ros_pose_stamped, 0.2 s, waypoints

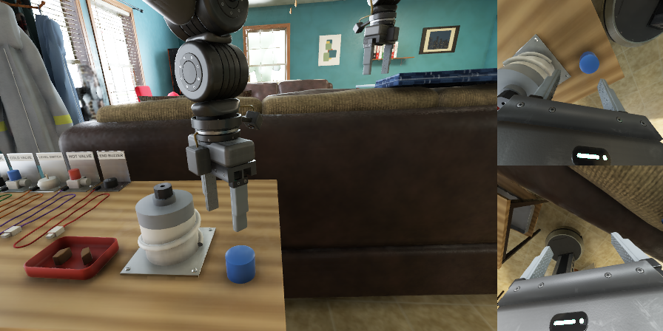R 487 -335 316, 0 0 -100, 0 -100 0, 110. L 402 316 113, 0 0 -100, -100 3 0, 70. Camera 105 500 311, 74 -59 -33, -64 -77 -5
right_pose: {position: {x: 0.4869, y: -0.3347, z: 0.3156}, orientation: {x: 1.000, y: 0.000, z: -0.001, w: 0.000}}
right_gripper: {position: 0.1100}
left_pose: {position: {x: 0.4022, y: 0.3163, z: 0.1129}, orientation: {x: -0.698, y: 0.716, z: 0.000, w: 0.002}}
left_gripper: {position: 0.0704}

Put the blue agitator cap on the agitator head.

right_pose: {position: {x: 0.4869, y: -0.3346, z: 0.3157}, orientation: {x: 1.000, y: 0.000, z: -0.001, w: 0.000}}
left_pose: {position: {x: 0.3867, y: 0.3092, z: 0.0848}, orientation: {x: -0.698, y: 0.716, z: 0.000, w: 0.000}}
